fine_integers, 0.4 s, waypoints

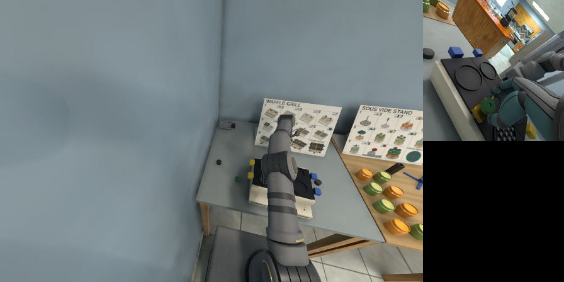R 503 -84 106, 0 0 -100, -98 -19 0, 18, tips 2 25 102, 23 58 106, 6 55 104. Base. Camera 19 177 694, 69 15 -71, 21 -98 0
50310,-8383,10612,24217,-19935,-14,1848,183,2498,10193,2292,5752,10558,630,5461,10423,0,0,0

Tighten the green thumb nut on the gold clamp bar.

50387,-8640,10616,24283,-19856,55,3947,1281,1365,10483,2169,6511,10463,519,6533,10533,3,11,3
